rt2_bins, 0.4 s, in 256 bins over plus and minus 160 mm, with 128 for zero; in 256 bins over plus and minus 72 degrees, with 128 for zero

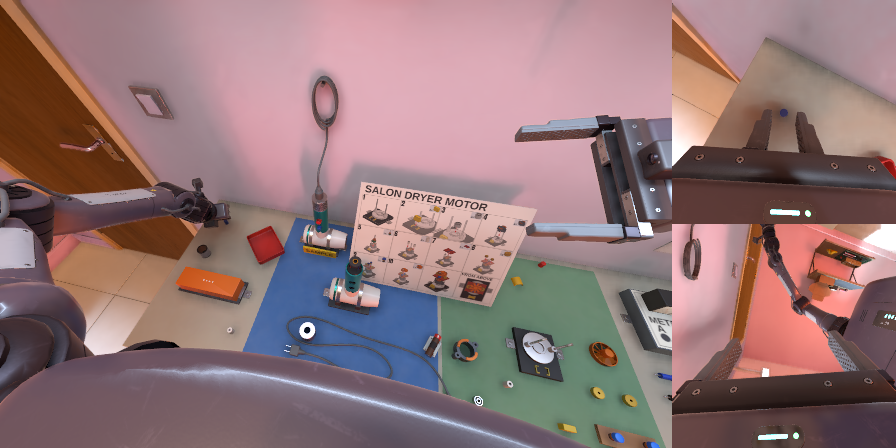R 381 -163 553, -5 98 -19, -93 -11 -34, 110. L 564 524 58, 47 20 -86, 39 -92 0, 30. Base. Camera 126 16 756, 57 12 -81, 21 -98 0

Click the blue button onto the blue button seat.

0 128 128 128 128 128 128 0 134 130 112 128 128 129 187 128 128 128
